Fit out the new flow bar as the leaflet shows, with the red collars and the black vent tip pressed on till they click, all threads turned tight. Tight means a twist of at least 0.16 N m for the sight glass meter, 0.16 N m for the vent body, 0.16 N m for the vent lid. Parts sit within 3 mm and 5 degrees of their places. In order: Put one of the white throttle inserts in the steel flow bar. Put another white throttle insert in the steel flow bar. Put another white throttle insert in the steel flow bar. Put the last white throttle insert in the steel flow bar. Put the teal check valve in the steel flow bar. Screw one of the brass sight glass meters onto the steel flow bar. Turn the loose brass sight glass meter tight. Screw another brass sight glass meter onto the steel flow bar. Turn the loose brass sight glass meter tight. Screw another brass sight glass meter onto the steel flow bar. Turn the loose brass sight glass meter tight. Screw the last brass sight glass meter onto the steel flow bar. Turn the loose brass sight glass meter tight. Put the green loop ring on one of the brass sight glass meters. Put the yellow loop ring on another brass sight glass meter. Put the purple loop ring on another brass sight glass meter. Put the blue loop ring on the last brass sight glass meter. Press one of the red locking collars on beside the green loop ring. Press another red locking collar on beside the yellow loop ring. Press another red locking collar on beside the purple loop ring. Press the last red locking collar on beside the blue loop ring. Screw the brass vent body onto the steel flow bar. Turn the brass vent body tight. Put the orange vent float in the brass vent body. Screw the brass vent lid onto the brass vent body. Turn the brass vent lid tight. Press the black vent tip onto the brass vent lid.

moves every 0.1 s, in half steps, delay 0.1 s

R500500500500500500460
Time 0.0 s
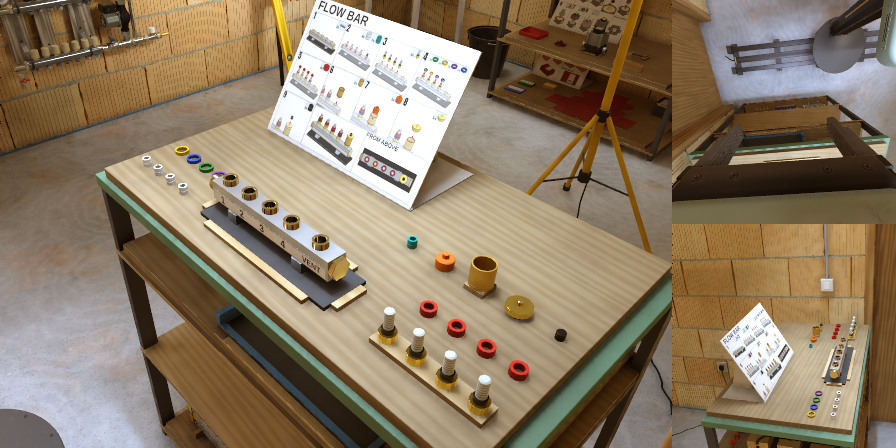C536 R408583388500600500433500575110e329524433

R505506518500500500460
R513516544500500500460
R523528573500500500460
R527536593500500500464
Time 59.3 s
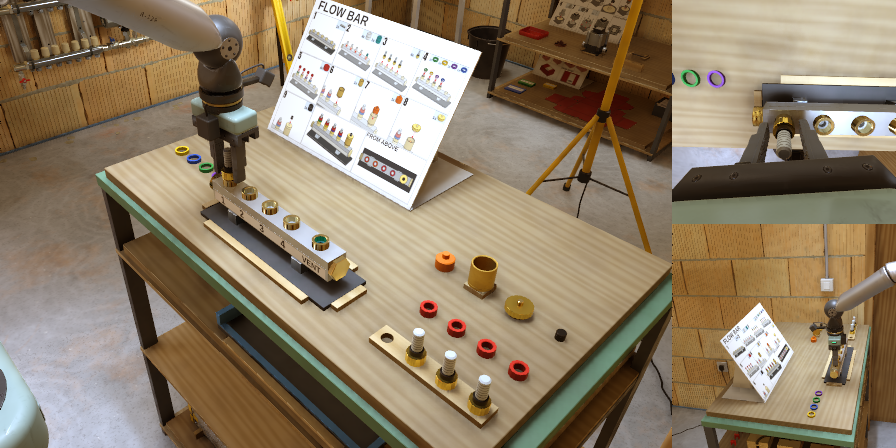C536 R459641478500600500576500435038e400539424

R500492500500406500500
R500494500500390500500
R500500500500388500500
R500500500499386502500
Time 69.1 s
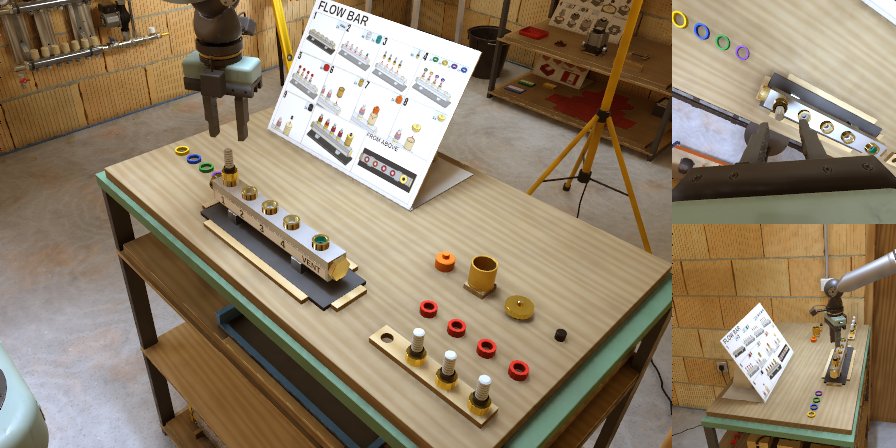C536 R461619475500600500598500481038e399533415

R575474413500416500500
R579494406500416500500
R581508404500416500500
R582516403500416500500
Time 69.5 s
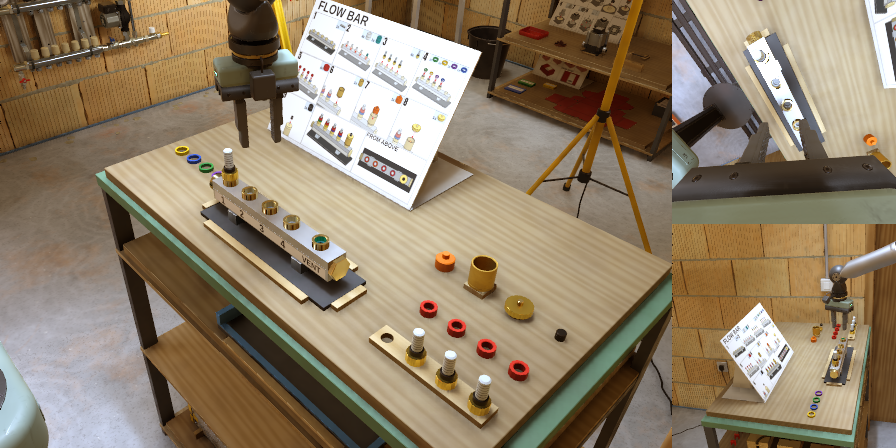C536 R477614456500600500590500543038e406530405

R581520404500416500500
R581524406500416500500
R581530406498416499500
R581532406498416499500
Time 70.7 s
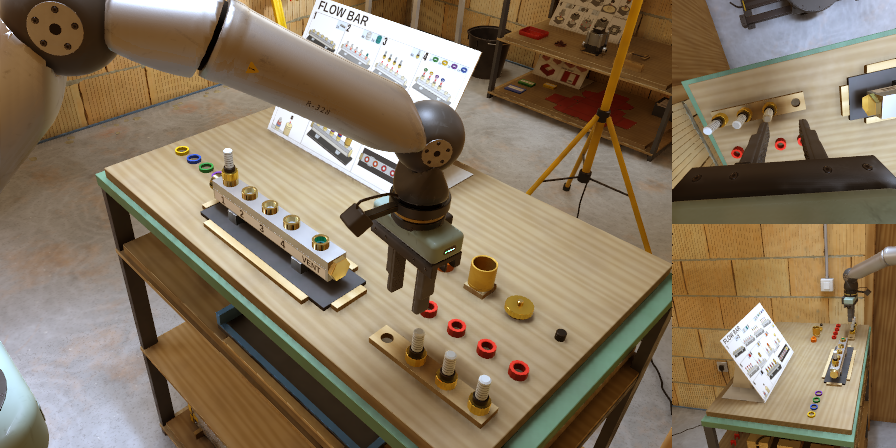C536 R528638396499600500440500580038e444543386

R514522483500486500500
R504508495
hold
hold
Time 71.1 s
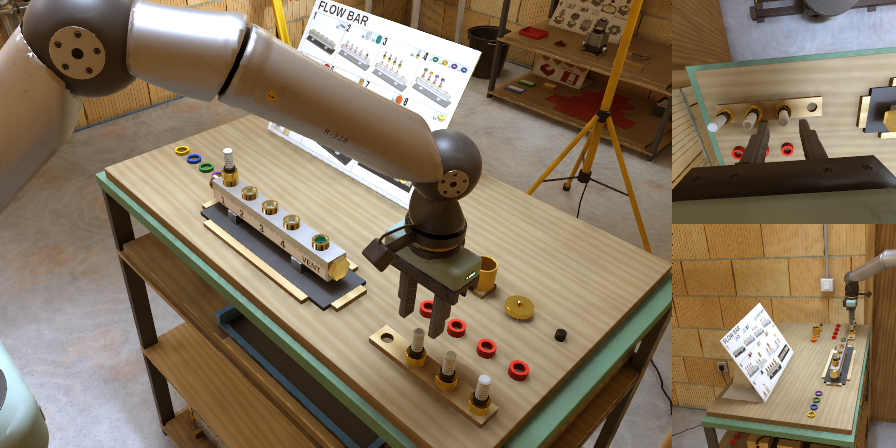C536 R531642392499600500432499573038e449547383

R500520500
R500544500501500498500
R500558500
R500558500
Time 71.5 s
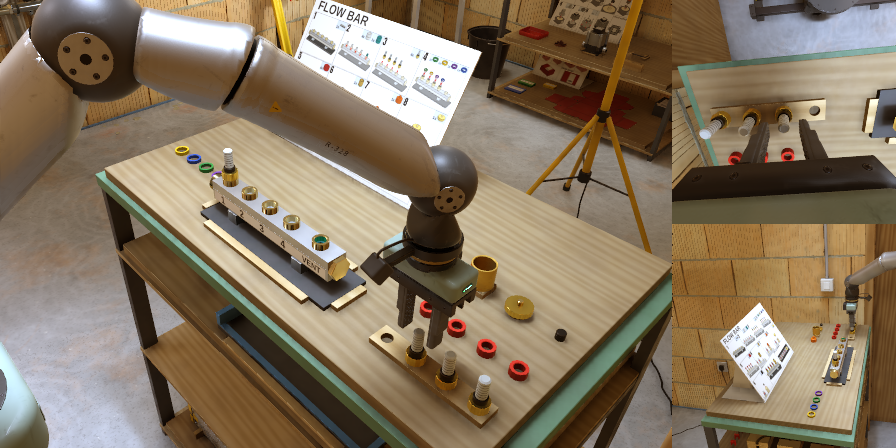C536 R531648392500600500432500573038e450548383

R500550500
R500536500
R500518500
hold
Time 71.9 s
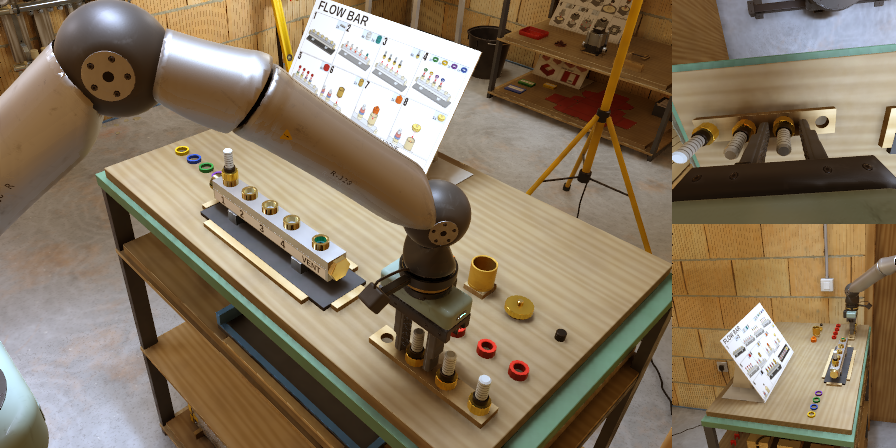C536 R531658392500600500432500574038e454552384

R500500500
R500500500498500499462
hold
R500500500500500500500
hold
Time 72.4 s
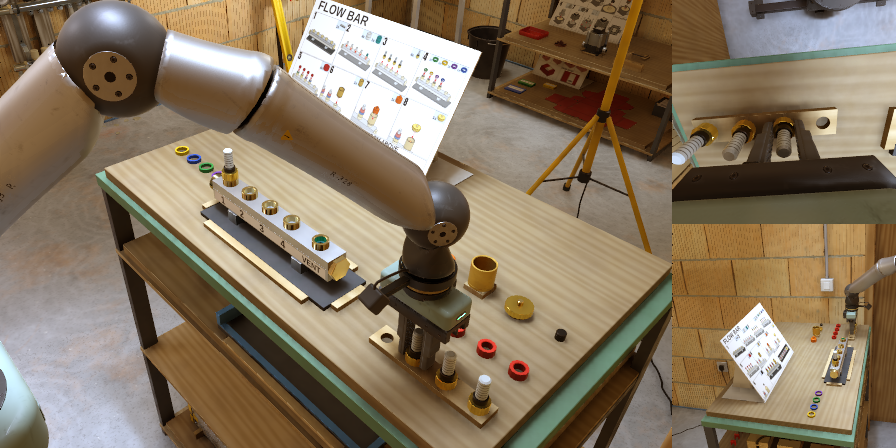C536 R531658392500600499432501573027e454552384

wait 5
R500502500
hold
hold
R500474500500478500500
R496446505500452500500
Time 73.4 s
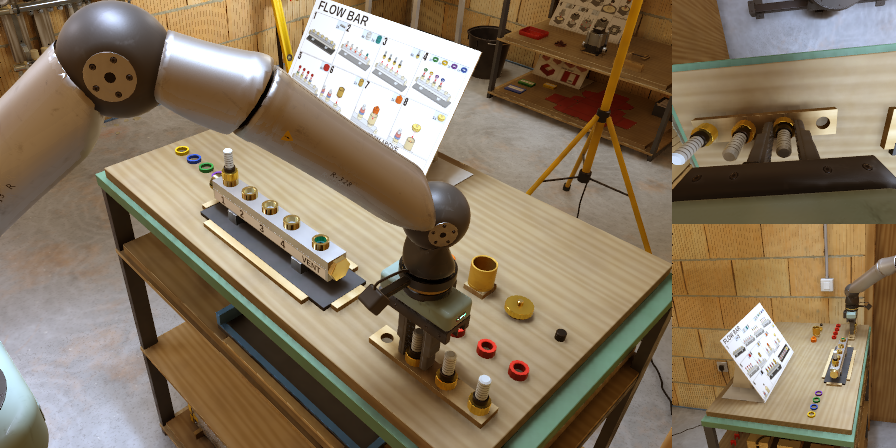C536 R531658392500600500431500572027e454552384

R480428523500426500500
R459432548500406500500
R445442566500398500500
R436452576499398502500
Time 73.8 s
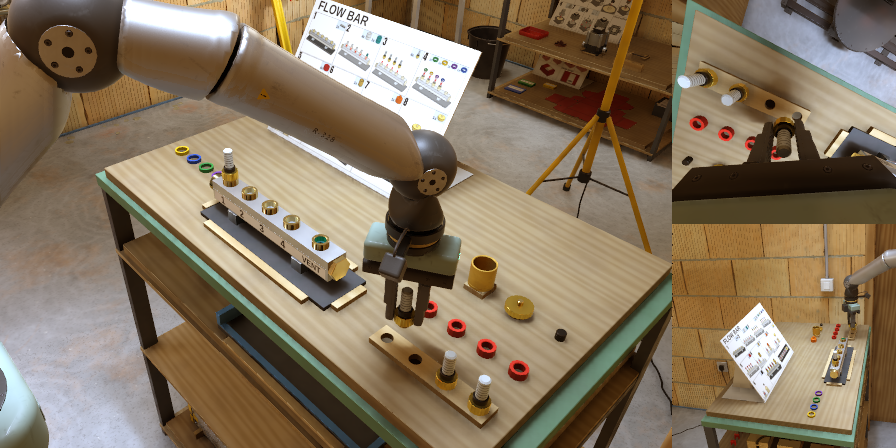C536 R525643399501600500402501520027e447545381

R431464583499398502500
R429472584500396500500
R429478584500396500500
R428482586499396502500
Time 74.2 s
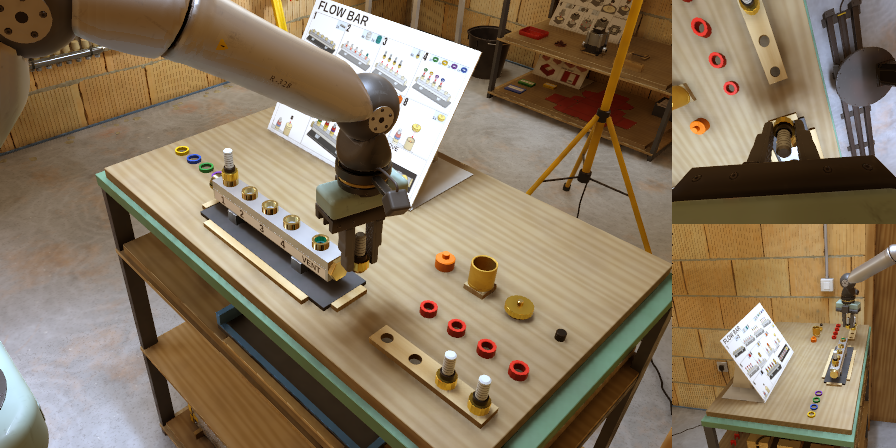C536 R510636417501600500417500444027e438537381

R428484586499396502500
R428486586500396500500
R428492586502398501500
R427496588502398501500
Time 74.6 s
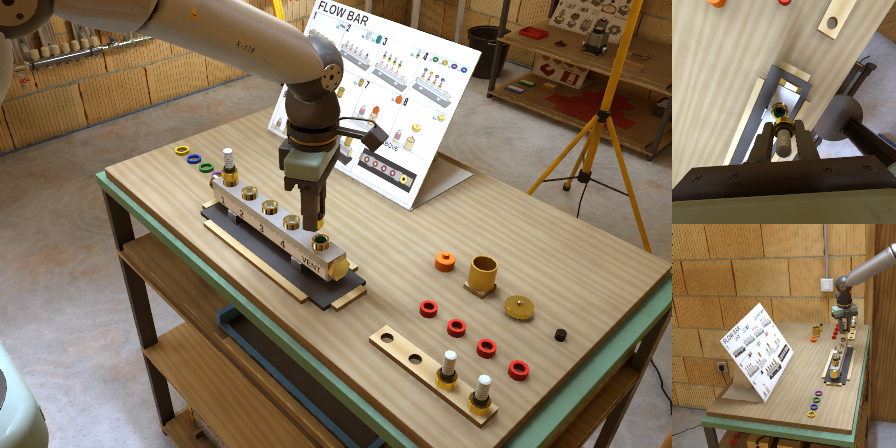C536 R494633436501600499482500402027e433534383

R425498587500396500500
R427500588500398500500
R431508585499410502500
R434514580499424502500
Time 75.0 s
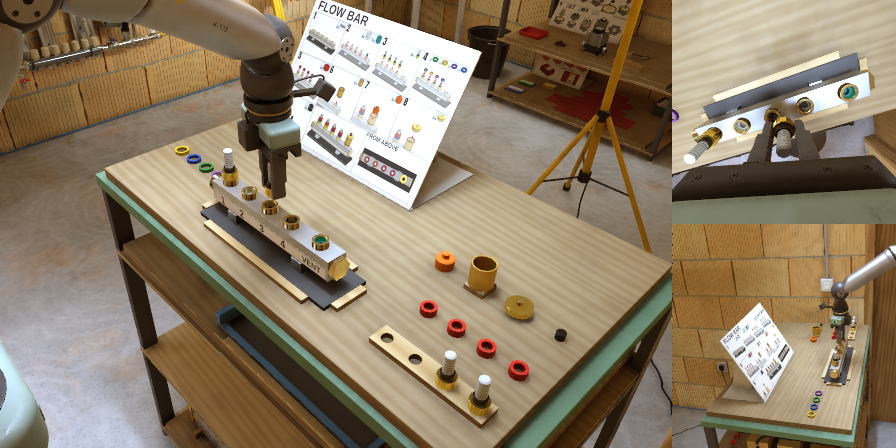C536 R480632453501600500548499412027e432535387

R449520561500444500500
R466522540502464501500
R484516518502482501500
hold
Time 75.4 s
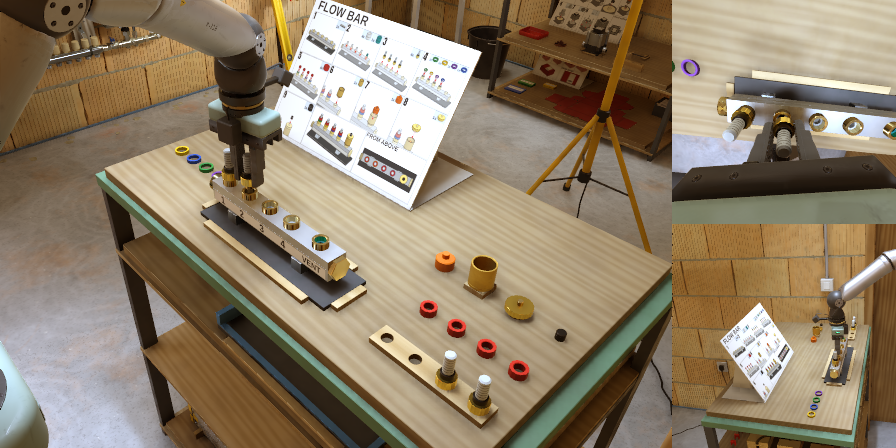C536 R468637467500600500582500443027e435538393

hold
hold
R501502498
R503504499
R502506501
